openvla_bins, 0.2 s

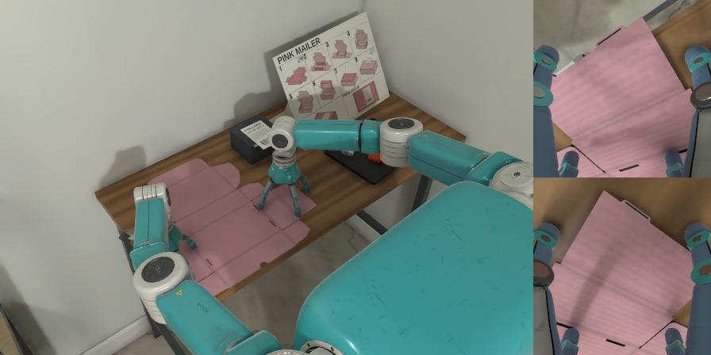R 51 55 1408, 4 77 63, 44 56 -70, 126, tips 0 -73 123, 72 0 123, 0 72 123, -72 0 123. L -234 211 1251, 7 76 65, -76 -38 53, 126, tips 0 73 123, 73 0 123, 0 -73 123, -73 0 123. Base. Camera 1841, -1 -72 -70

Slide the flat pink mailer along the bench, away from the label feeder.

128 130 129 128 128 128 255 128 128 128 128 128 128 128 128 128 128 128 128 128 130 130 128 128 128 255 128 128 128 128 128 128 128 128 128 128 128 128 128 128 128
